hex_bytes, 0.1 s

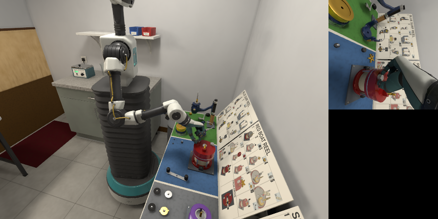R 198 576 653, 32 86 -39, 77 0 63, 9, tips 15 30 124, 16 65 125, 7 44 74, -10 40 65, -22 39 59. Base. Camera 712, 1 51 86, 100 -2 0

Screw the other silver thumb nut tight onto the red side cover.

800800800800800800FFF80D8C97BD8247387BD8017FD7ED8008007EC8068007F3800800800
